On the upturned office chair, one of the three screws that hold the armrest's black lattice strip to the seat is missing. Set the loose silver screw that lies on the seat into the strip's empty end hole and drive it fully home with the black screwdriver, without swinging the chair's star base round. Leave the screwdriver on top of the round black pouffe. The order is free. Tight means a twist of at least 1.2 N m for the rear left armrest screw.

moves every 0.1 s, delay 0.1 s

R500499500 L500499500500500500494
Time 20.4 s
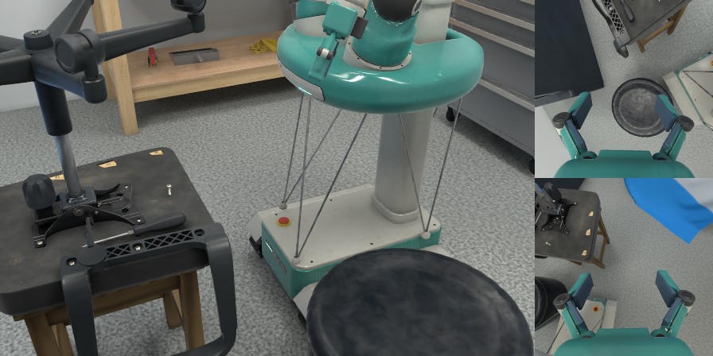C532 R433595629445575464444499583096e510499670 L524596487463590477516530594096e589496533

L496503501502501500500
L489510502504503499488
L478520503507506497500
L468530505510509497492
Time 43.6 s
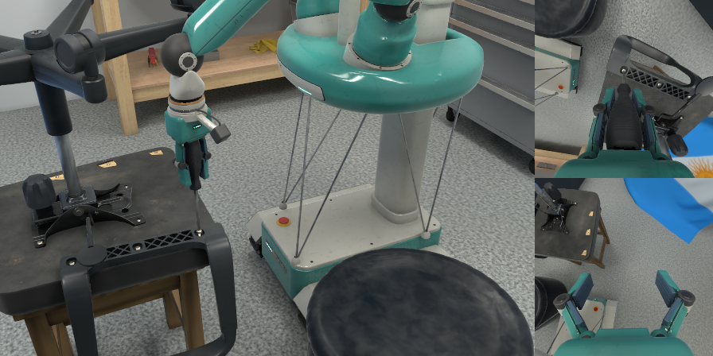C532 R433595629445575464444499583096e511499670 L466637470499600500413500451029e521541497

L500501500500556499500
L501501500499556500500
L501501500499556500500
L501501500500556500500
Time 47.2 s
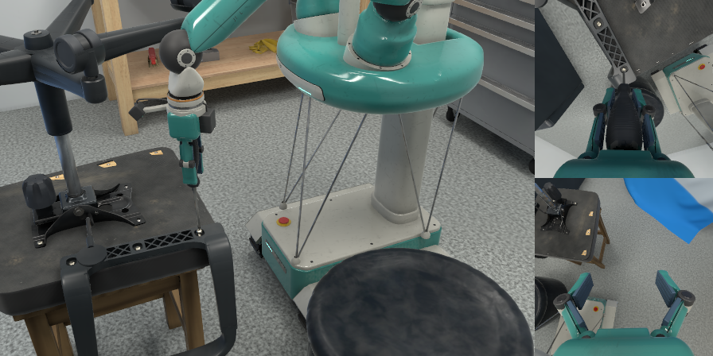C532 R432595629445575464444499583096e511499670 L466636470500600500509500600029e522541497

hold
hold
hold
L500502500
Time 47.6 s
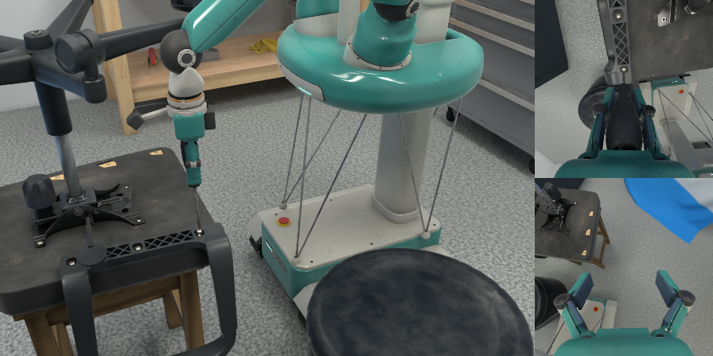C532 R432595629445575464444499583096e511499670 L466636470500600500480500598029e522541497

L499506501500503500500
L500504501500523500500
L501501500500544500500
L501501500500554500500
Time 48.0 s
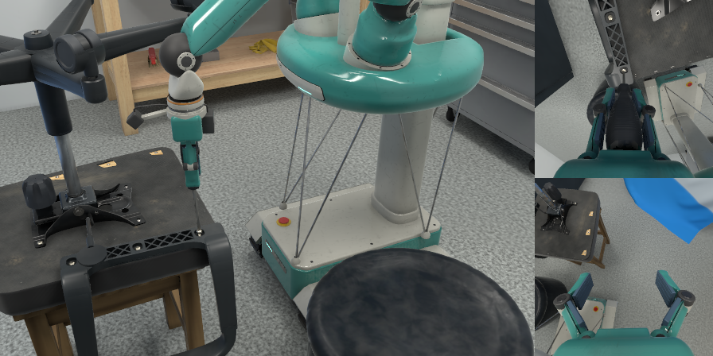C532 R433595629445575464444499583096e511499670 L466637470500600500503500600029e521542497

L501501500500556500500
L501501500500556500500
L501501500500556500500
L501501500499556500500
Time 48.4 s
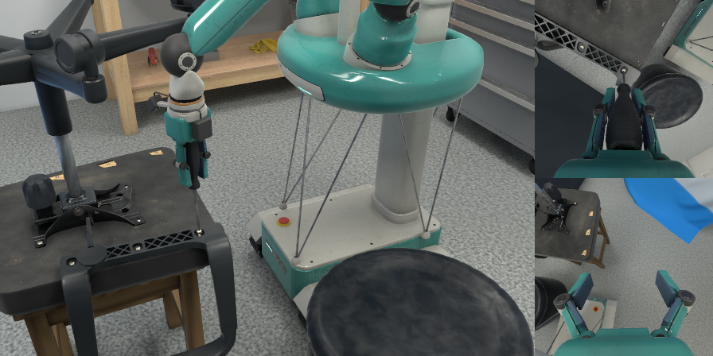C532 R433595629445575464444499583096e511499670 L466637470500600500582500557029e521541497

L501501500499556500500
L501501500500556499500
L501501500500556499500
L501501500499556500500
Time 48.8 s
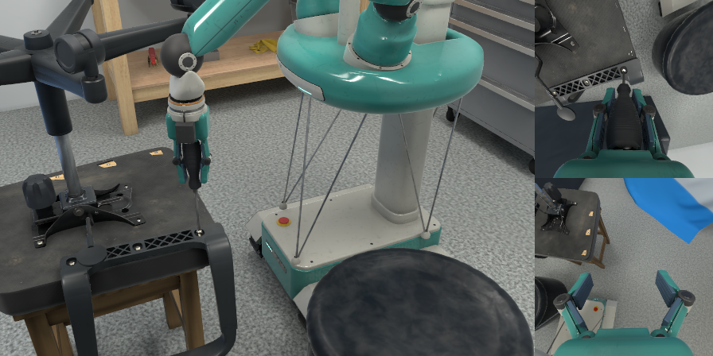C532 R433595629445575464444499583096e511499670 L466637470500600501599500488029e521541497

L501501500499556500500
L501501500500556499500
L500501499500556499500
L501501500499556500500
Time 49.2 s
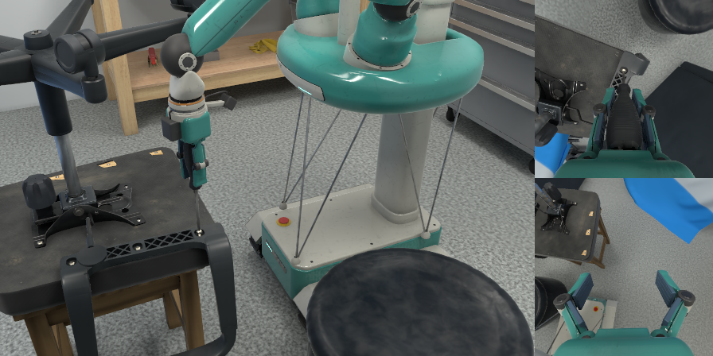C532 R432595629445575464444499583096e511499670 L466637470500600501549501413029e521542497

L501501500499556500500
L500501500499556500500
L500501500500556499500
L500501500500556500500
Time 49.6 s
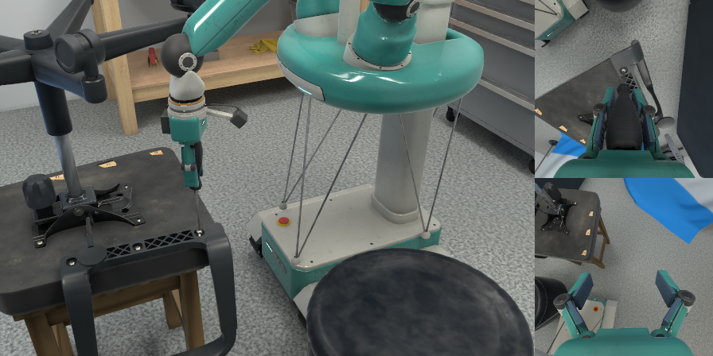C532 R433595629445575464444499583096e511499670 L466637470500600500468500405029e521542497

L501501500500556500500
L501501500499556500500
L500501500499556500500
L500501500499557500500
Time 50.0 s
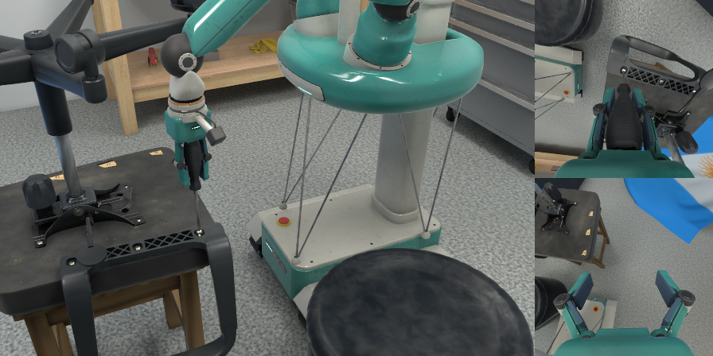C532 R433595629445575464444499583096e511499670 L466637470500600500408500460029e521542497

L500501500500557500500
L500501500500556500500
L500501500499556500500
L501501500499556500500
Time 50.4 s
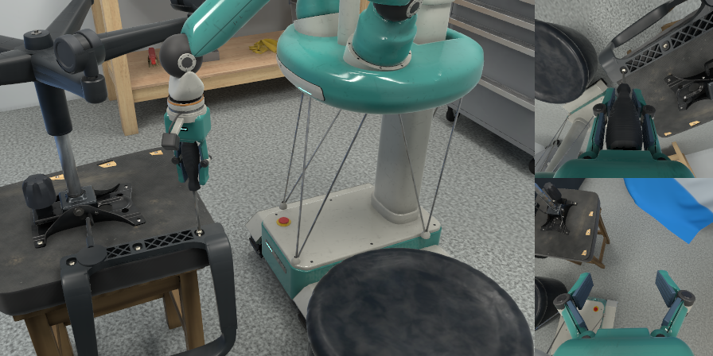C532 R433595629445575464444499583096e511499670 L466637470500600500409500542029e521542497

L501500500499552500500
L501497500500533500500
L500493500500509500500
L500493500500479500500
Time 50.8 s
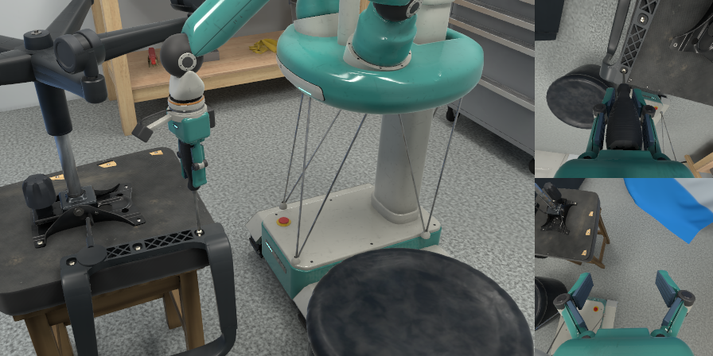C532 R432595629445575464444499583096e511499670 L466636470500600500439500579029e521541497

L500496500500456500500
L501498500500447500500
L501498500500445500500
L500498500499444500500
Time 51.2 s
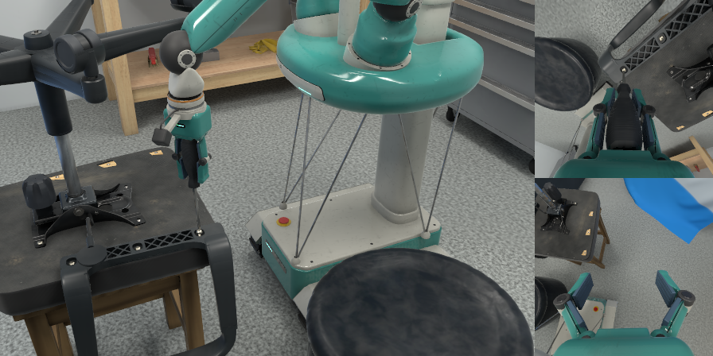C532 R432595629445575464444499583096e511499670 L466636470500600500402500518029e522541497

L500498500500445500500
L501499500500445500500
L501499500500444500500
L501498500500444500500
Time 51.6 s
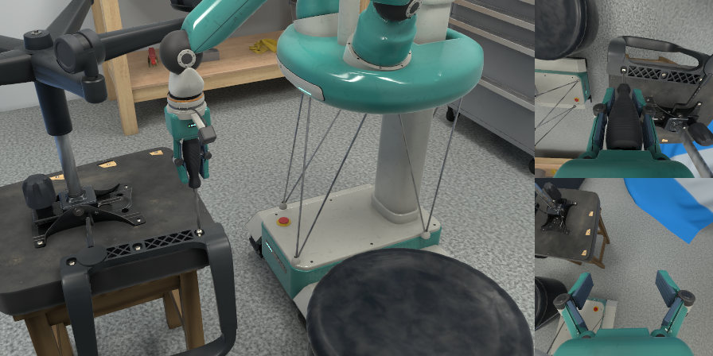C532 R432595629445575464444499583096e511499670 L466636469500600500421500439029e522541497

L501498501500445500500
L501498500500445500500
L500498500500445500500
L500498501500444500500
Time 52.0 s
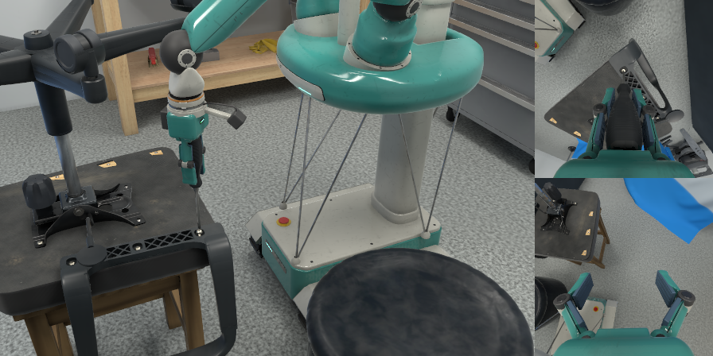C532 R432595629445575464444499583096e511499670 L466636469500600500492500400029e522541497

L500499501500444500500
L501499500500445500500
L501499500500445500500
L501498501500445500500
